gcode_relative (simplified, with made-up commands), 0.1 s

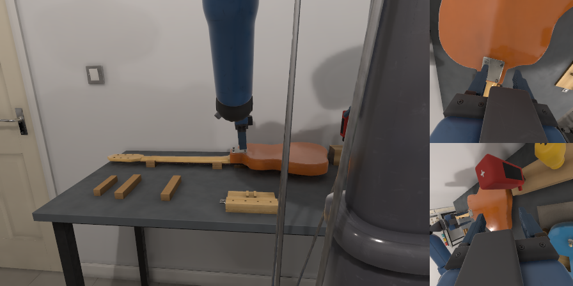R 599 -241 202, 41 54 -73, -8 -78 -62, 75. L 605 185 105, 2 -8 -100, -100 -6 -2, 56. Base. Camera -389 195 391, 96 10 -27, 10 -100 -2

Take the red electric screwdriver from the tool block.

T1 G91 G1 X4.8 Y-8.0 Z8.1 A-4.1 B-0.9 C0.0 S72.2
T2 G91 G1 X-1.7 Y7.1 Z-0.6 A-2.6 B-0.6 C2.5 S69.0
